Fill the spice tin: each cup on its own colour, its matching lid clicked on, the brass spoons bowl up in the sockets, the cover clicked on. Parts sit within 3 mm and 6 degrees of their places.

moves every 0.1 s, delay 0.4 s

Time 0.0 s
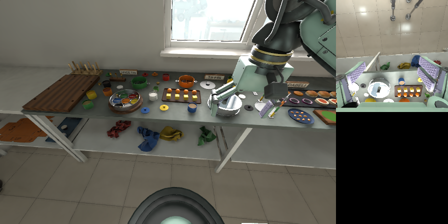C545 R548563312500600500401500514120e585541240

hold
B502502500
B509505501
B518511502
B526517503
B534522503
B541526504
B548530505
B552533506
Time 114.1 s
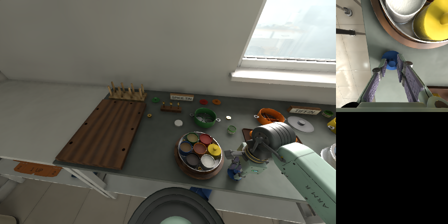C545 R570631298500600500513500599019e585574209

hold
R499491501
R497482502
R495477502
R493477503
R492477504
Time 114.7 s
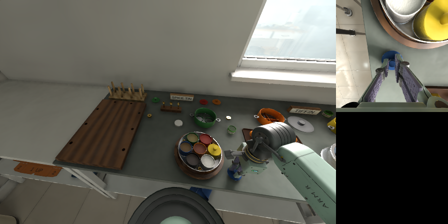C545 R569631298500600500513500599014e585573209

R489476506
R479476511
R468478516
R457483521
R452489524
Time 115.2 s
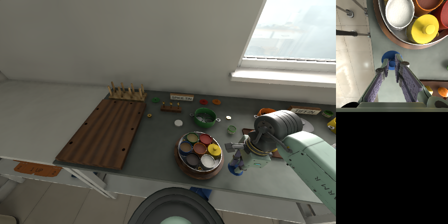C545 R566619300500600500513500599014e586566213

R450495525
R450499526
R449503526
R452505524
R462505519
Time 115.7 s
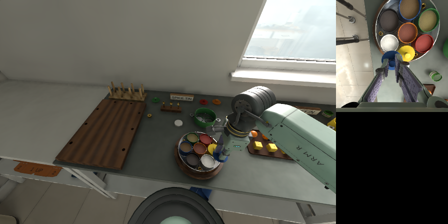C545 R546610310501600499513500599014e590555234

R473504514
R487503507
R495501503
hold
hold
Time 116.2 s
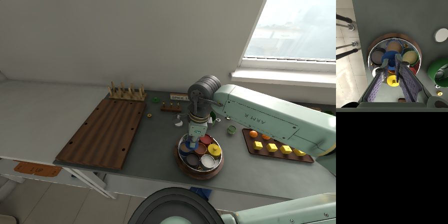C545 R523611321501600499513501599014e587548260

R501507500
R502513499
R501515499
R501513500
R500510500
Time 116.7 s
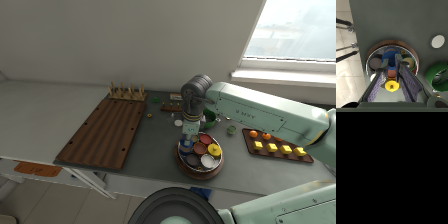C545 R520612323500600500513500599014e587549262

R500508500
R500508500
R500509500
R500509500
R500511500
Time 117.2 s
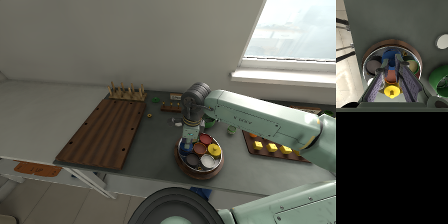C545 R521619322500600500513500599014e588551263

hold
R501510500
hold
hold
R501505500
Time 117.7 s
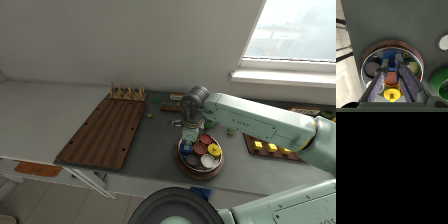C545 R520621323500600500513500599014e588552264

R501501500499500500514
R501500500
R501500500500500500500
hold
R500501500
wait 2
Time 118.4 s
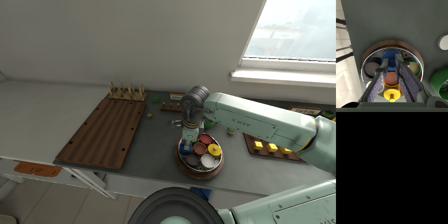C545 R521620322500600500513500599021e588552263

hold
R499491501
R498481504
R494477514
R488480527
R483486539e488500544
R480492547e486510553
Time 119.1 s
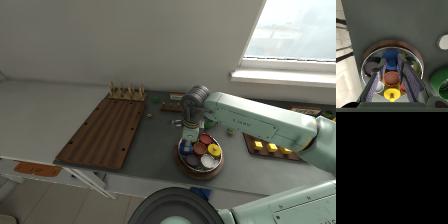C545 R520618323500600500513500599028e588550263

R478496551e481509554
R477498551
R478498550
R478498551
R478500551
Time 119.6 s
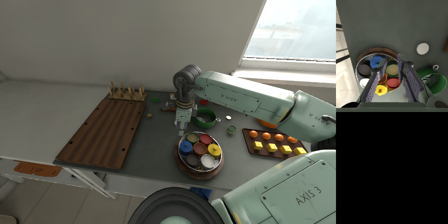C545 R512610341500600499513501599028e580551286

R478500552
R478501551
R478503551
R479504551
R479505551
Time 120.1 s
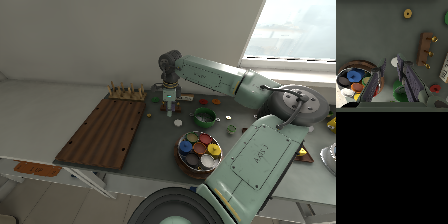C545 R500609368500600499513501599028e564552309

R478509551
R478514550e451511527
R481519547e450513523
R483523543
R487523533
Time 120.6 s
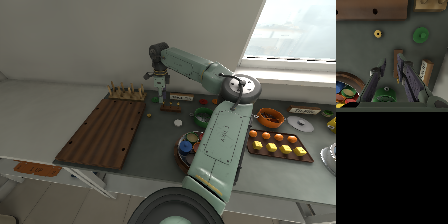C545 R488611395500600499513501599028e541556326

R492519522
R497510511
R500503504
hold
hold
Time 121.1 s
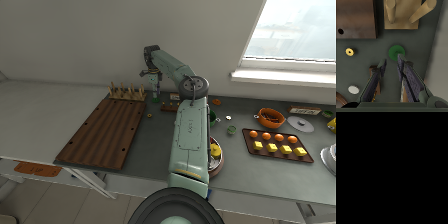C545 R479621416500600498513502599028e517565335

R501510500
R501518500
R501519500
R500513500
R500509500
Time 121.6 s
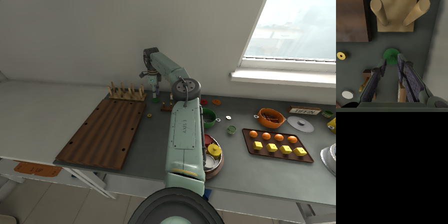C545 R478623418500600500513500599028e516566336

R500506500
hold
hold
R500500500500499500472
hold
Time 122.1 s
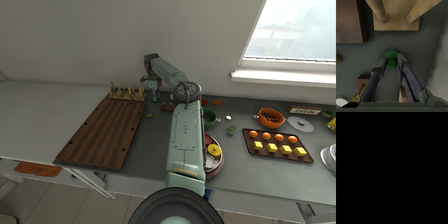C545 R478631418500600500513500599028e517569336

R500500500500500500500
hold
hold
hold
hold
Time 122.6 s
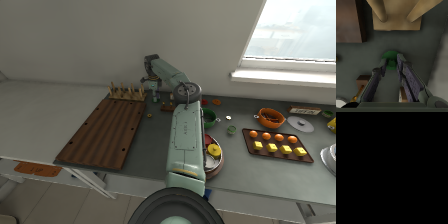C545 R478631418500600500512500599019e517569336

hold
R501492499
R502483497
R503478496
R503477494
R504477493
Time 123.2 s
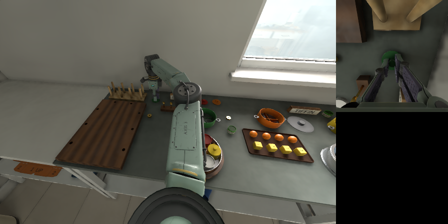C545 R478631418500600500512500599014e518569336

R506477491
R510476483
R515476474
R521479466
R525484459
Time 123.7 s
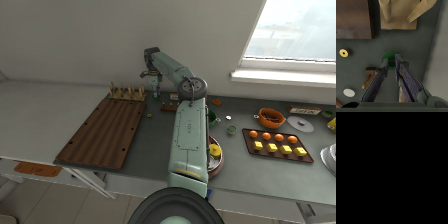C545 R480619415500600500512500599014e523562334

R528491455
R529495453
R529497452
R528498453
R528500454
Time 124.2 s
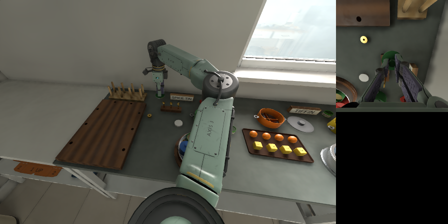C545 R490609398500600501512499599014e546553323

R529501453
R528502453
R529503453
R529504453
R528505454
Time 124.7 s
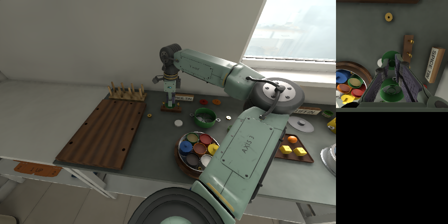C545 R506608373500600501512499599014e568549303

R528506454
R526506457
R521506465e514502459
R515505475
R508503487
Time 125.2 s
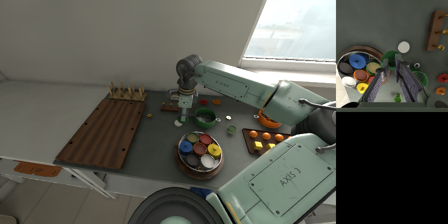C545 R521609348500600501512499599014e583549278

hold
hold
hold
R501506500
R502513500
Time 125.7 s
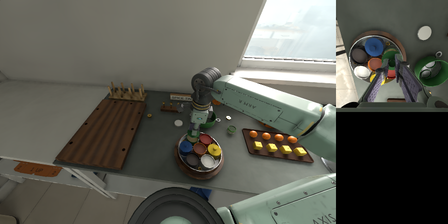C545 R529612335500600500512500599014e587551265

R501515500
R500513500
R500510500
R500508500
R500508500
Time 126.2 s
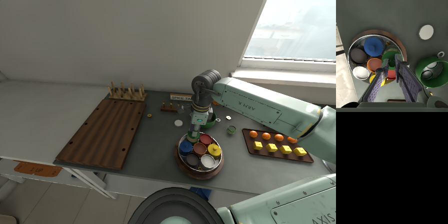C545 R530615335500600500512500599014e588552265

R500509499
R500509500
R501511500
R501510500500500500500
hold
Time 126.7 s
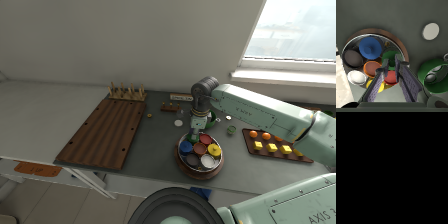C545 R530620335500600500512500599014e588554266

R501509500
hold
R501508500
R501504500
R501501500499500500514
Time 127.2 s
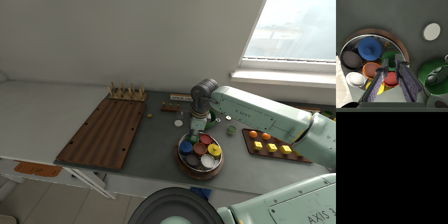C545 R530621335500600501512499599014e589555266

R501500500
hold
hold
hold
hold
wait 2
